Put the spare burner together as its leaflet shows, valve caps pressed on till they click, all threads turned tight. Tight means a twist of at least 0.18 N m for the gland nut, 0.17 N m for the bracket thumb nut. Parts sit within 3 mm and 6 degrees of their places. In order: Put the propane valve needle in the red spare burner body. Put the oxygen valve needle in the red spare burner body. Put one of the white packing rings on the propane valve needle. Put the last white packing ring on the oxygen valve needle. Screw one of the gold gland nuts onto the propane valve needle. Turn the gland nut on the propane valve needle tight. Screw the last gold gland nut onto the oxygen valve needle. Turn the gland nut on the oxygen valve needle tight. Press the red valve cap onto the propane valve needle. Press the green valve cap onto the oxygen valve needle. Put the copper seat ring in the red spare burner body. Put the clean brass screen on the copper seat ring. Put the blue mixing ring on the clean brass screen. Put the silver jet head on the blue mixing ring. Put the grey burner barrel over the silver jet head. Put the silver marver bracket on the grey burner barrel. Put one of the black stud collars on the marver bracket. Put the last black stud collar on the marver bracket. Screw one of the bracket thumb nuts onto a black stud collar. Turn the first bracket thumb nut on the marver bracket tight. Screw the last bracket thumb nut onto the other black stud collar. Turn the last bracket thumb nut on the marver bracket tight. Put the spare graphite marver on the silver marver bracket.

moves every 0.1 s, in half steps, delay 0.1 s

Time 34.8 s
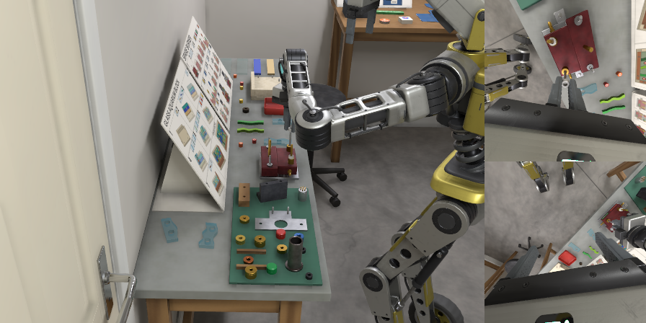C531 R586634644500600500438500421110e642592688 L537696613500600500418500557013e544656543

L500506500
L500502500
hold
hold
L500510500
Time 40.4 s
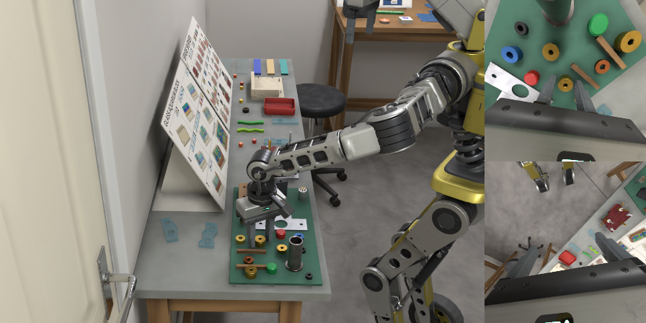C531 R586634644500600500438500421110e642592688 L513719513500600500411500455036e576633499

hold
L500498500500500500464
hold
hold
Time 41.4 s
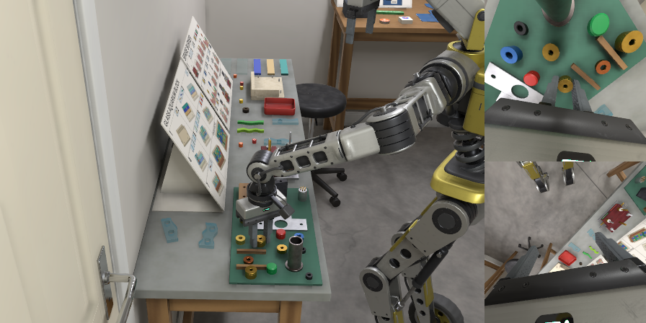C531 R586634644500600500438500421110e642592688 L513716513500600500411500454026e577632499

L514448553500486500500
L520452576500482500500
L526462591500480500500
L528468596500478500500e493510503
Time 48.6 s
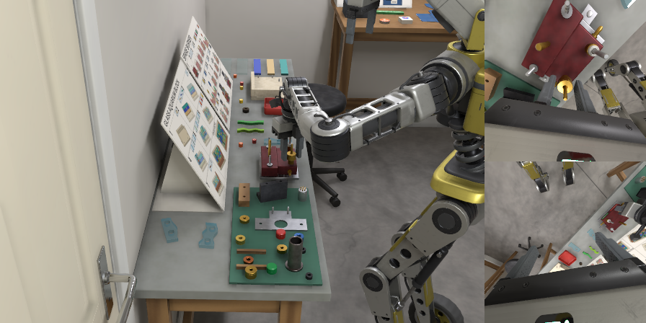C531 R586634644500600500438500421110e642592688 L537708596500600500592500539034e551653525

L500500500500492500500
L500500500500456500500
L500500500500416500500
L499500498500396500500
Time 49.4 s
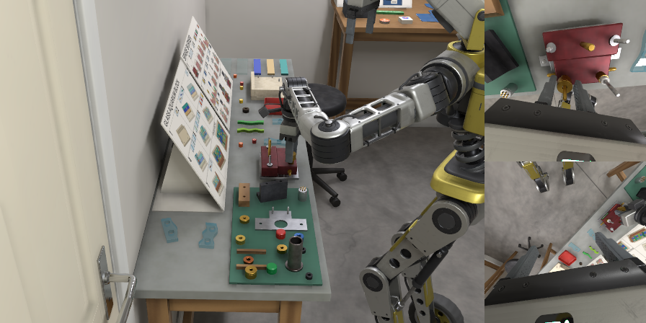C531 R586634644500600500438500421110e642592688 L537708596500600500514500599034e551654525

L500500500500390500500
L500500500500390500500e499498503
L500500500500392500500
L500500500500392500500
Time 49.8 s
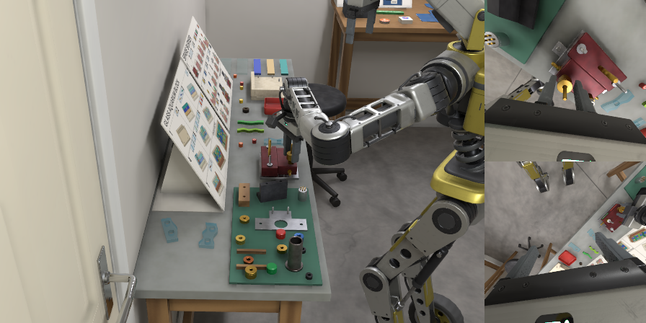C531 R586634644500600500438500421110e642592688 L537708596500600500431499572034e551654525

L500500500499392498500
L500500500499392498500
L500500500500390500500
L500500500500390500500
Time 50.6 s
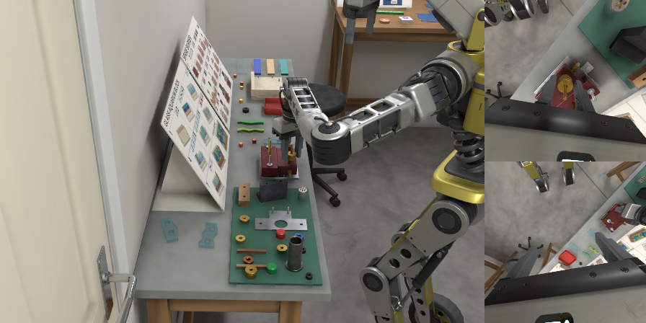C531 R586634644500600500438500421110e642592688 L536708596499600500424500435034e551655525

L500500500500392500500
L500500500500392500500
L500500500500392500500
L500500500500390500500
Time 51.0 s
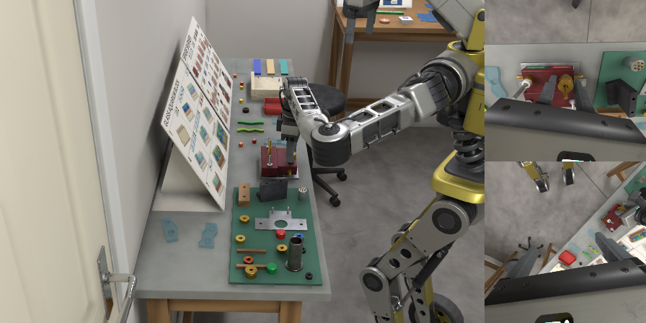C531 R586634644500600500438500421110e642592688 L537708595500600500495500400034e551657525

L500500500500390500500
L500500500500392500500e499498503
L500500500500392500500
L500498500500390500500
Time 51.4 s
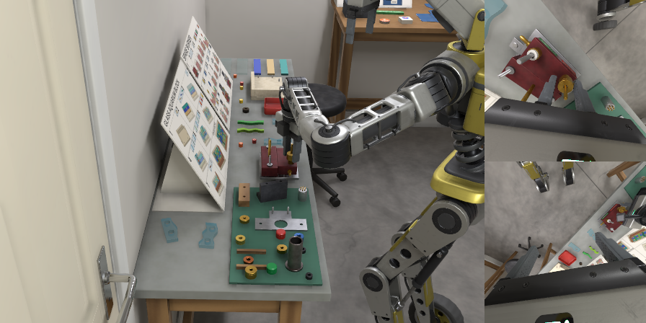C531 R586634644500600500438500421110e642592688 L537708596500600500576500435034e551657525

L500500500500398500500
L500500500500436500500
hold
hold
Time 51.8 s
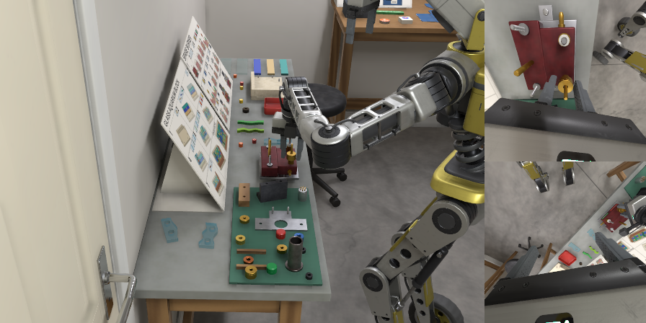C531 R586634644500600500438500421110e642592688 L537708596500600500597500478034e552657525

L500500500500500500466
hold
hold
hold
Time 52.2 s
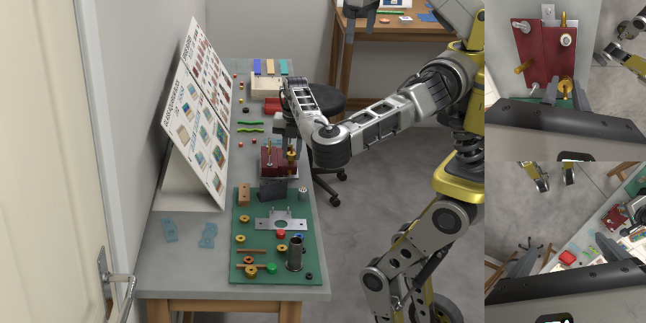C531 R586634644500600500438500421110e642592688 L537708596500600500598500478026e552657525

L500500500500508500500
L500500500500546500500
L500500500500586500500
L498500501500604500500
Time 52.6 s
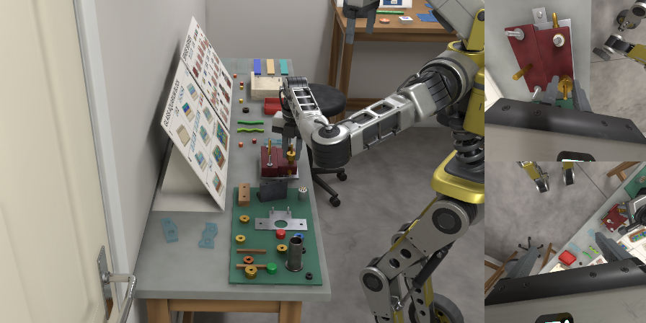C531 R586634644500600500438500421110e642592688 L537708596500600500585500448025e551657525

L498500501500608500500
L498500501500608500500e497490499
L498500501500608500500
L498500501500610500500
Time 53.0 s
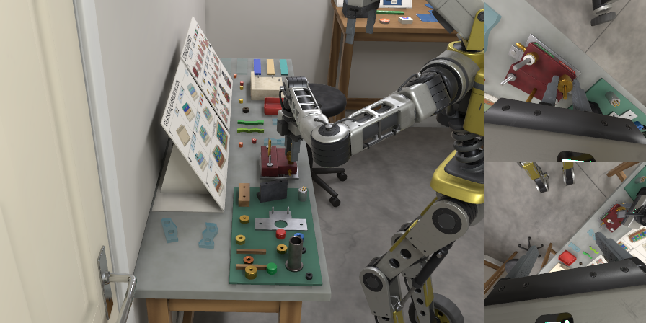C531 R586634644500600500438500421110e642592688 L537708595500600500522500402025e551656525

L498500501502610499500
L498500501502608499500
L498500501500608500500
L499500503500610500500
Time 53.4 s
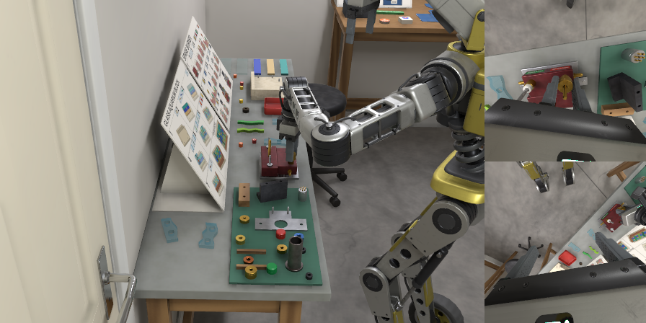C531 R586634644500600500438500421110e642592688 L537708595500600499445500417025e551656525

L499500503502610499500
L499500503502610499500
L499500503502608499500
L499500503502608499500
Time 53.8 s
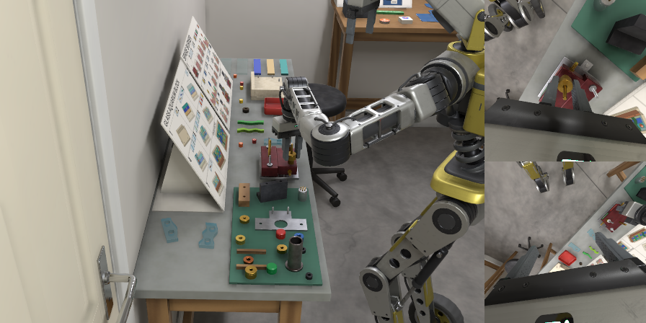C531 R586634644500600500438500421110e642592688 L537708595500600500402500483025e551656525

L499500503502610499500e498490501
L499500503502610499500
L499500503502608499500
L501500502500608500500
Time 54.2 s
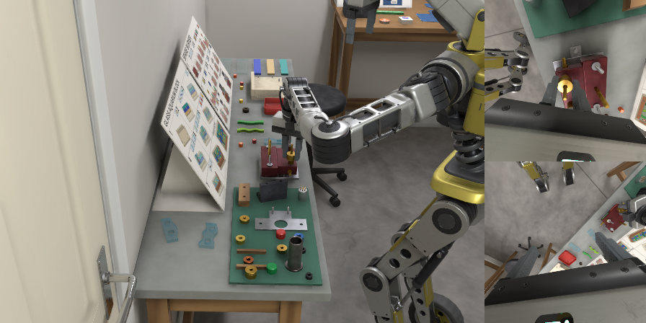C531 R586634644500600500438500421110e642592688 L537708595500600500419500559025e551654525

L501500502500610500500
L501500502500610500500
L501500502500610500500
L501500502500610500500
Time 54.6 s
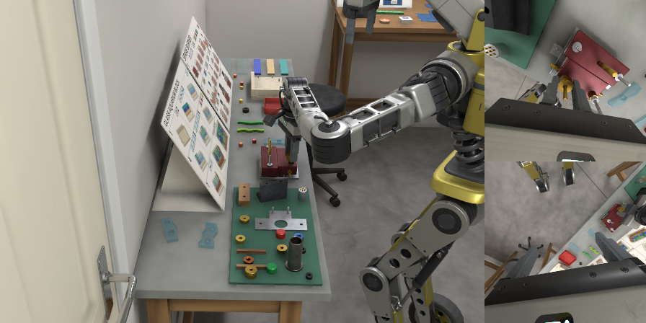C531 R586634644500600500438500421110e642592688 L537708595500600500487500599025e551654525

L501500502500608500500
L501500502500608500500
L501500502500610500500
L500500500500610500500e499492498
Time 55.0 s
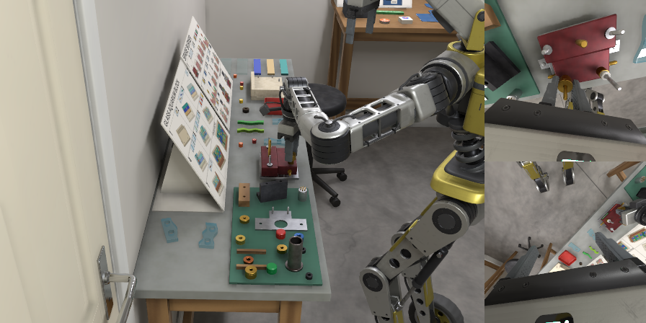C531 R586634644500600500438500421110e642592688 L537708596500600500571500571025e551654525

L500500500500602500500
L500500500500564500500
hold
hold
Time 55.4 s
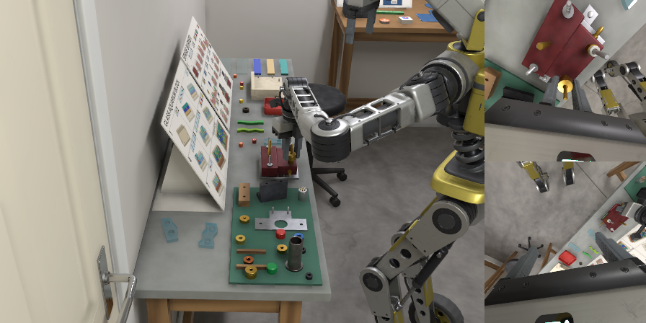C531 R586634644500600500438500421110e642592688 L537708596500600500592500539025e551653525

L500500500500500500500
hold
L500500500500500500510
L500500500500500500508
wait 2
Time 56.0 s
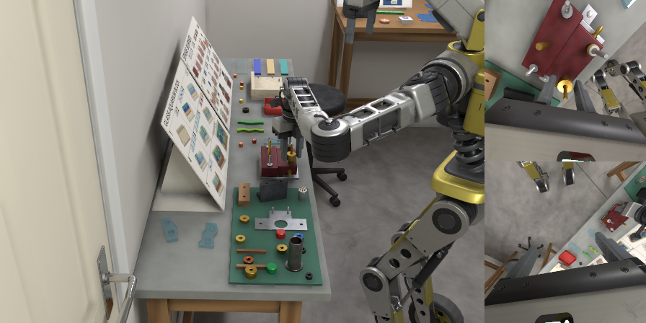C531 R586634644500600500438500421110e642592688 L537708596500600500592500539033e551653525

L500500500500492500500
L500500500500456500500
L500500500500416500500
L500500500500394500500
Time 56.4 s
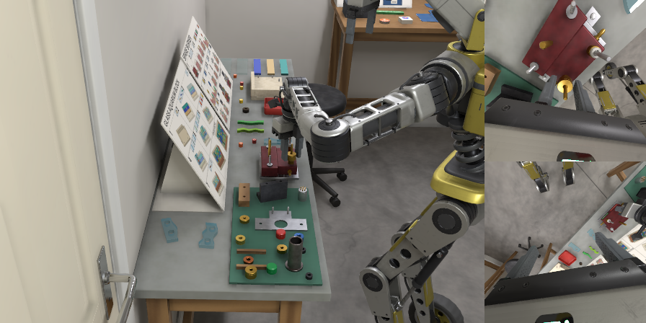C531 R586634644500600500438500421110e642592688 L537708596500600500581500558033e551654525

L500500500500390500500
L500500500500392500500
L500500500500392500500
L500500500500392500500e499498503
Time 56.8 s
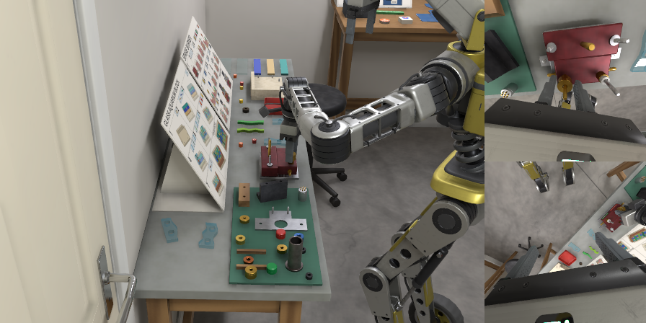C531 R586634644500600500438500421110e642592688 L537708595500600500514500599033e551655525

L500500500500390500500
L500500500500390500500
L500502500499392498500
L500500500500392500500
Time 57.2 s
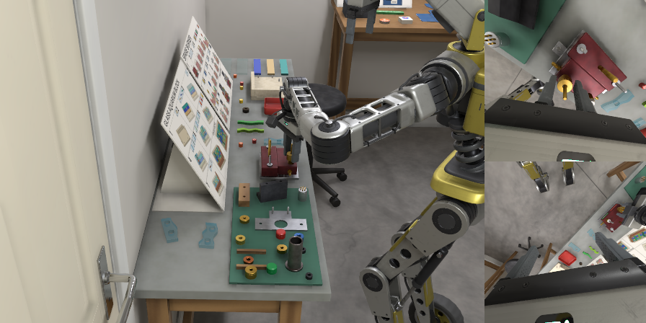C531 R586634644500600500438500421110e642592688 L537708595500600500438500579033e551655525

L500500500500390500500
L500500500500390500500
L500500500500392500500
L500500500500392500500e499498503
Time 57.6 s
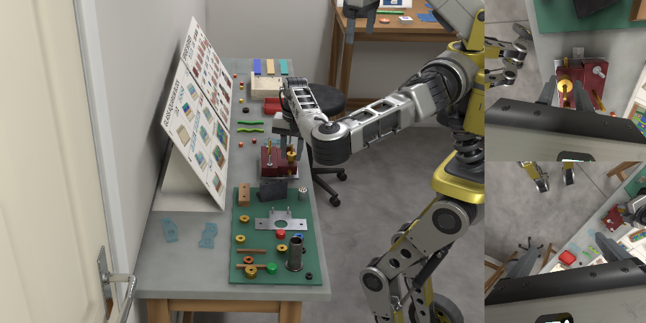C531 R586634644500600500438500421110e642592688 L537708596500600500400500509033e551656525

L501500502500392500500
L500500500500390500500
L500500500500390500500
L500500500500392500500
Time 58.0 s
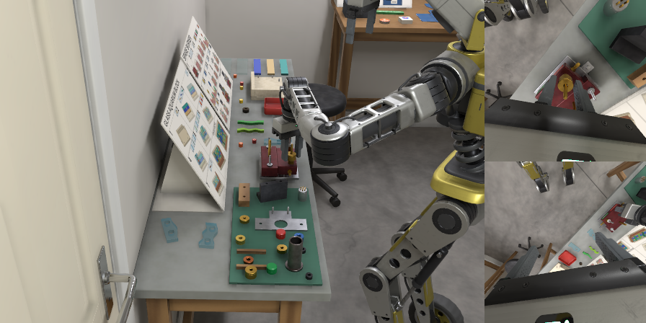C531 R586634644500600500438500421110e642592688 L537708596500600500432500427033e551656525

L500500500500392500500
L500500500500392500500
L500500500500392500500e499494498
L500500500500390500500
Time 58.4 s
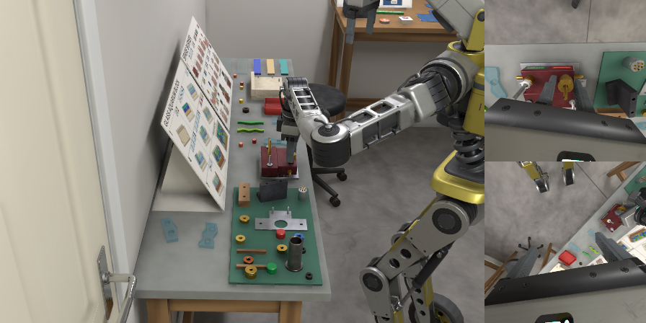C531 R586634644500600500438500421110e642592688 L537708596500600500495500400033e551656525

L500500500500390500500
L500500500500392500500
L500500500500392500500
L500500500500390500500
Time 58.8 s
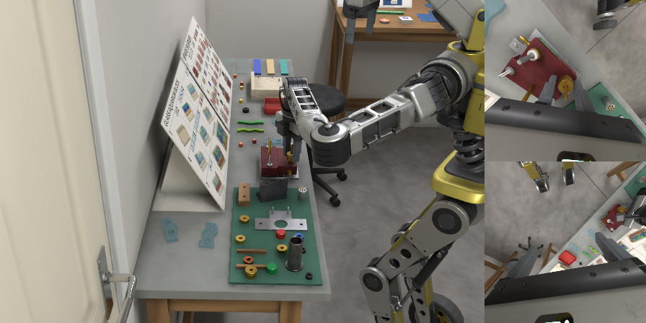C531 R586634644500600500438500421110e642592688 L537708596500600500569500427033e551657525

L500500500500398500500
L500500500500436500500
hold
hold
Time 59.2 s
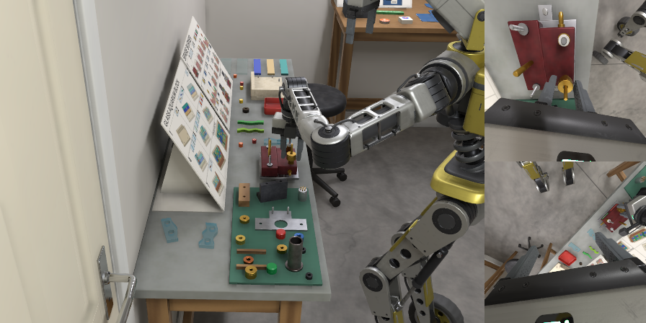C531 R586634644500600500438500421110e642592688 L537708596500600500597500478033e551658525

L500500500500500500466
hold
hold
hold
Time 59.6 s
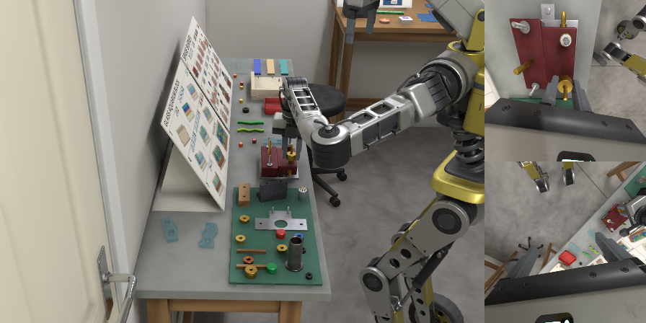C531 R586634644500600500438500421110e642592688 L537708596500600500598500478026e551658525

L500500500501508502500
L500500500501544502500
L500500500500586500500
L498500501500606500500
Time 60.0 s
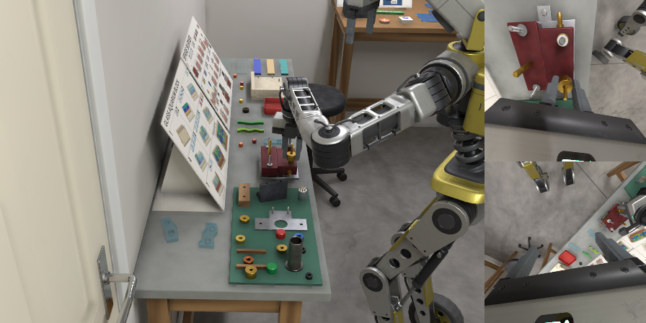C531 R586634644500600500438500421110e642592688 L537708596500600500590500457026e551657525

L498500501500608500500
L498500501500608500500
L498500501500608500500e499490496
L498500501502610499500
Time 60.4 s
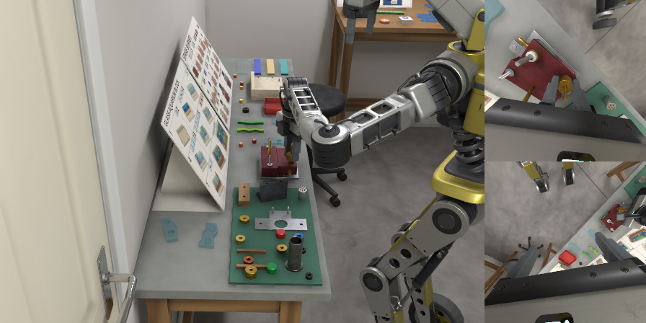C531 R586634644500600500438500421110e642592688 L537708595500600500532500405026e551656525

L498500501500610500500
L498500501500608500500
L496500501502608499500
L497500503502610499500
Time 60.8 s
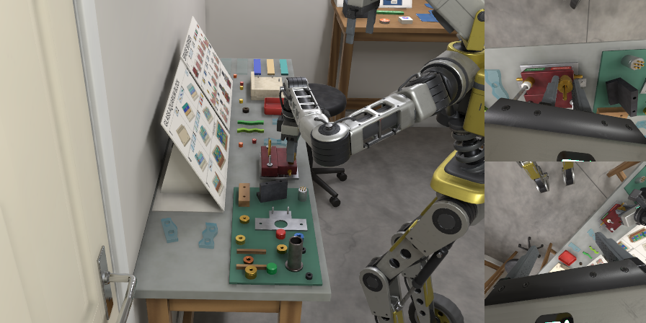C531 R586634644500600500438500421110e642592688 L537708595500600500453500412026e551656525

L497500503502610499500
L499500503502608499500
L499500503502608499500
L499500503502610499500
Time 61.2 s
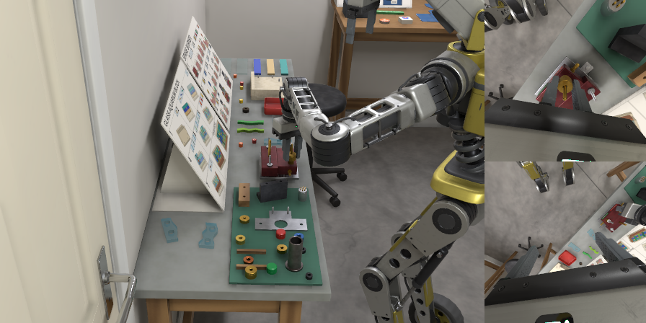C531 R586634644500600500438500421110e642592688 L537708595500600499404500473026e551656525

L499500503502610499500e498490501
L500500504502608499500
L500500504502608499500
L500500504502610499500
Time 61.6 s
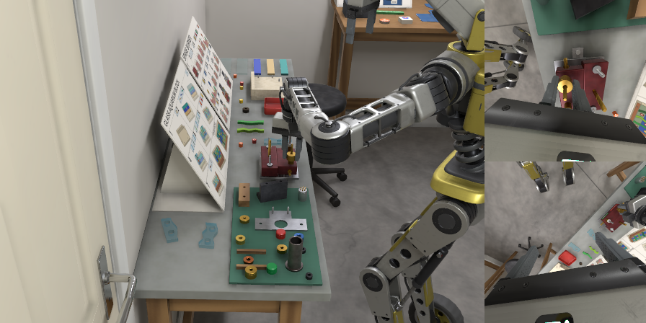C531 R586634644500600500438500421110e642592688 L537708595500600500414500550026e551654525

L501500502502610499500
L501500502500610500500
L501500502500610500500
L501500502500608500500
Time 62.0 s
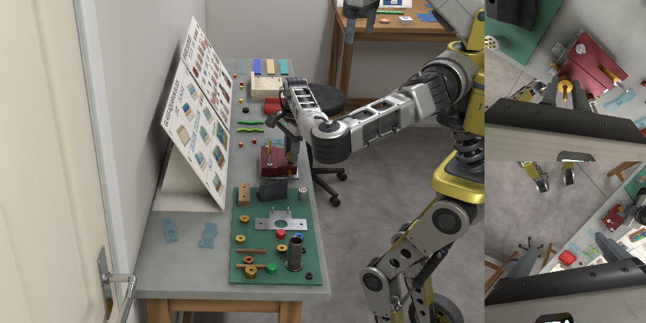C531 R586634644500600500438500421110e642592688 L536708595500600500478500597026e551654525

L501500502500608500500
L501500502500610500500
L501500502500610500500
L500500500500608500500e499492498
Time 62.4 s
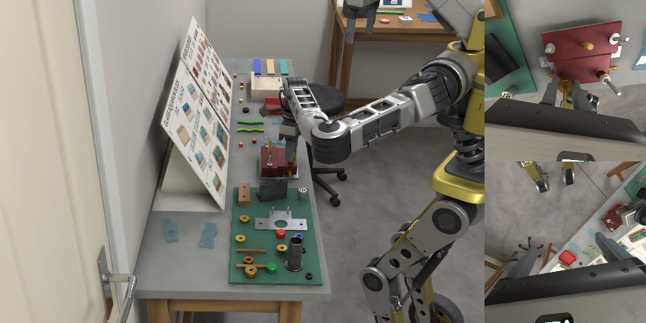C531 R586634644500600500438500421110e642592688 L536708596500600500563500578026e551654525

L500500500500602500500
L500500500500564500500
L500500500500524500500
hold
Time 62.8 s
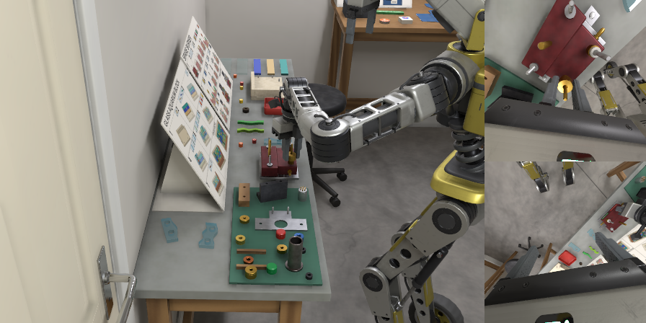C531 R586634644500600500438500421110e642592688 L537708596500600500592500539026e551653525

hold
L500500500500500500510
L500500500500500500508
hold
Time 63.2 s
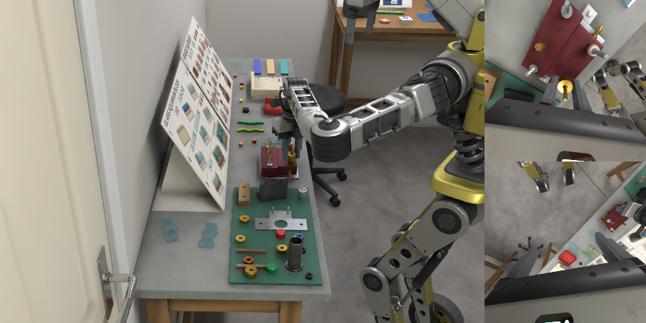C531 R586634644500600500438500421110e642592688 L537708596500600500592500539036e551653525

hold
L500500500500492500500
L500500500500454500500
L500500500500414500500
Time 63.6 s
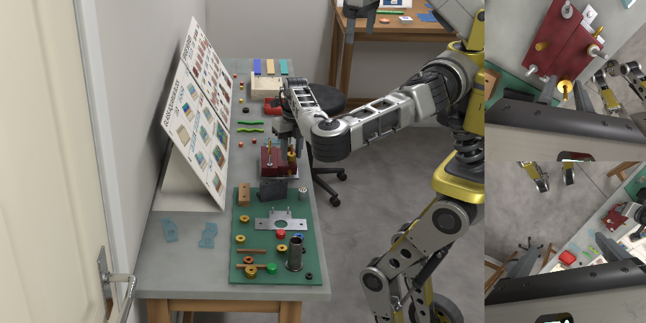C531 R586634644500600500438500421110e642592688 L537708596500600500590500544034e551653525

L500500500500396500500
L500500500500392500500
L500500500500390500500
L500500500499390498500
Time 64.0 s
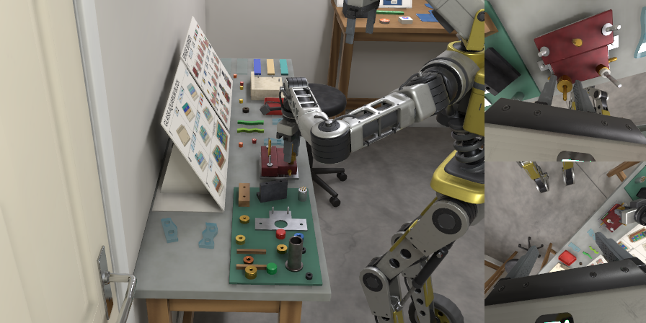C531 R586634644500600500438500421110e642592688 L537708596500600500534500594034e551654525

L500500500500392500500e499494498
L500500500500392500500
L500500500500390500500
L500500500500390500500
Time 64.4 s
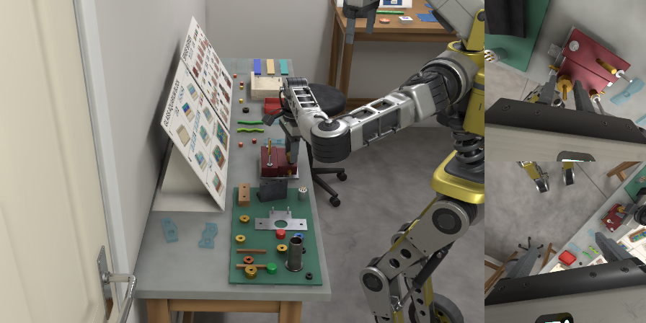C531 R586634644500600500438500421110e642592688 L537708596500600500455500589034e551654525

L500500500500392500500
L500500500500392500500
L500500500500392500500
L500500500500392500500
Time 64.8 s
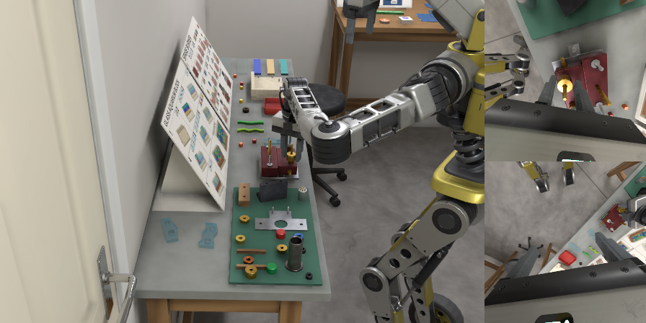C531 R586634644500600500438500421110e642592688 L536708596499600500404499529034e551655525

L500500500499390498500
L500500500499390498500
L500500500500392500500
L500500500500392500500
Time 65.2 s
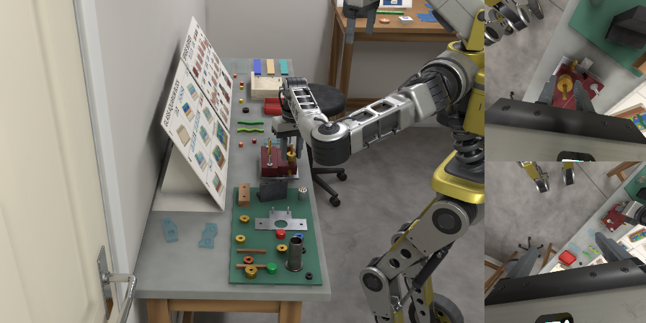C531 R586634644500600500438500421110e642592688 L536708596500600500413500451034e551656525

L502500499500392500500e500496500
L500500500500390500500
L500500500500390500500
L500502500500392500500
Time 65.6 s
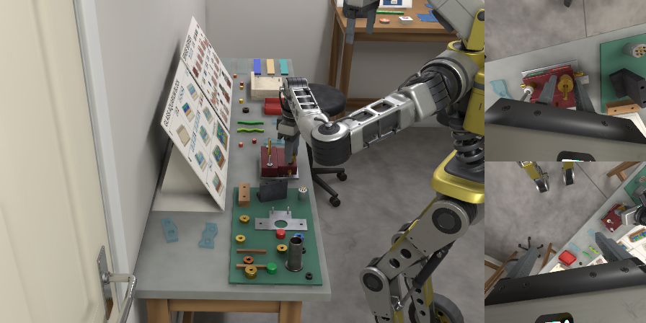C531 R586634644500600500438500421110e642592688 L537708596500600500485500401034e551656525

L500500500500392500500
L500500500500390500500
L500500500500390500500
L500500500500392500500
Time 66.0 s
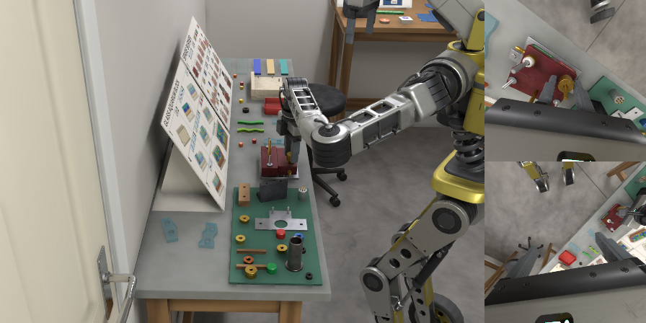C531 R586634644500600500438500421110e642592688 L537708596500600500553500415034e552657525

L500500500500392500500e500500500
L500500500500398500500
L500500500500436500500
L500500500500476500500
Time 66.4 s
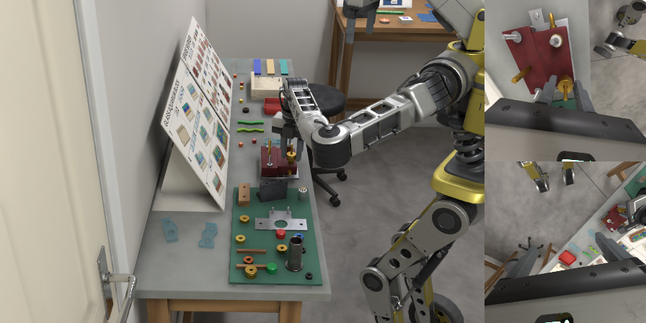C531 R586634644500600500438500421110e642592688 L537708596500600500597500474034e552658525

hold
L500500500500500500466
hold
hold
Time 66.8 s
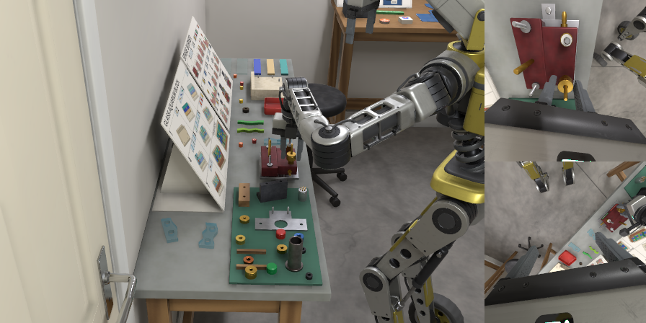C531 R586634644500600500438500421110e642592688 L537708596500600500598500478026e552658525

hold
L500500500500508500500
L500500500500546500500
L500500500500586500500
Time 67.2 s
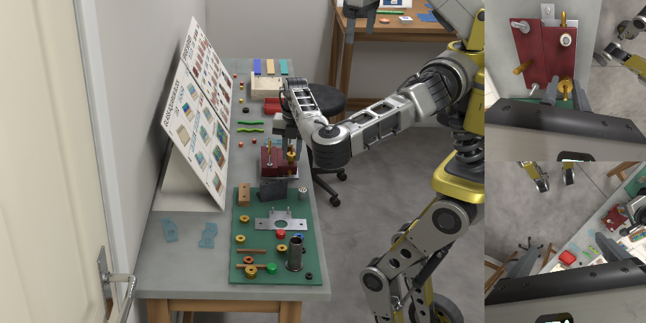C531 R586634644500600500438500421110e642592688 L537708596500600500594500465026e552658525

L498500501500606500500
L498500501500608500500
L498500501500608500500e497490499
L498500501500608500500
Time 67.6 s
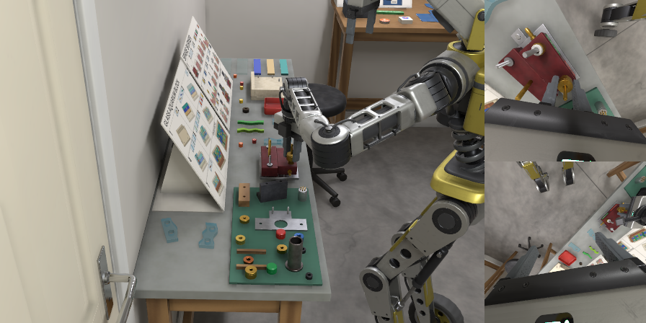C531 R586634644500600500438500421110e642592688 L537708595500600500550500413026e551657525

L498500501500610500500
L498500501502610499500
L498500501502608499500
L498500501500608500500
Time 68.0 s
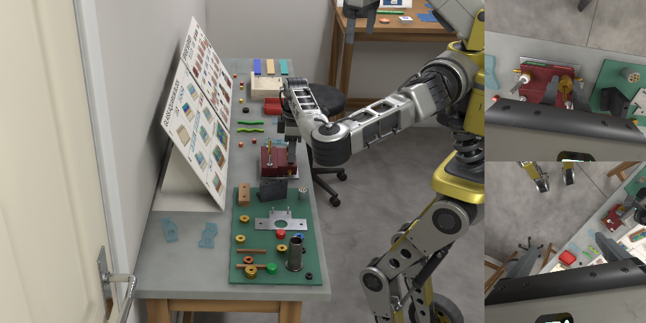C531 R586634644500600500438500421110e642592688 L537708595500600500462500407026e551656525

L499500503502610499500
L499500503502610499500
L499500503502608499500
L499500503502608499500
